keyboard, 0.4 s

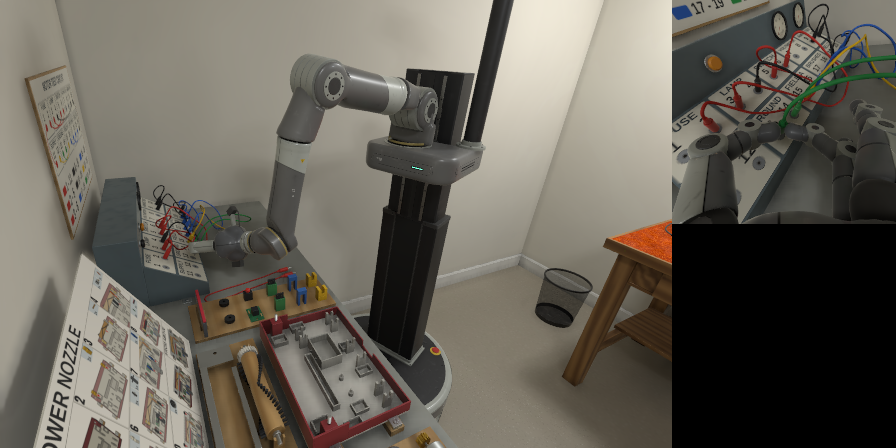R -365 524 910, -87 32 37, 46 31 83, 4, tips 0 -16 158, 30 94 177, 0 11 161, -30 94 176. Base. Camera 609, 3 43 90, 100 -6 0

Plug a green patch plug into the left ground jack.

> a4 f8 s1 x4
